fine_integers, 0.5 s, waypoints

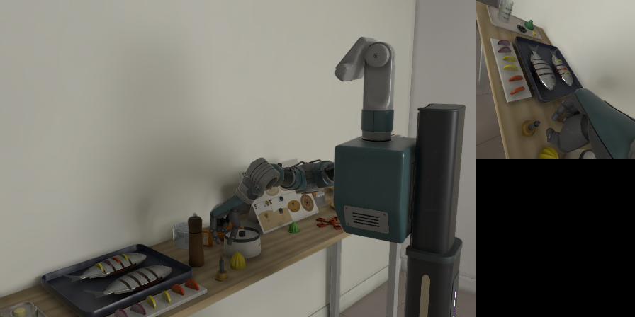R 439 113 108, 3 1 -100, 88 47 3, 6, tips 15 32 123, 16 61 124, 6 43 74, -10 40 66, -21 39 59. Base. Camera -310 1103 608, 56 -80 -21, -82 -57 -2
43886,11268,10823,16096,26740,444,594,1548,3151,12321,1573,6147,12439,617,4342,7373,-958,4014,6569,-2128,3926,5933,0,0,0

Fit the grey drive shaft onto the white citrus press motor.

43524,13178,8989,16005,26809,575,1106,1469,2734,12428,1496,6538,12556,605,4352,7364,-965,4025,6561,-2117,3941,5989,-14,-53,2
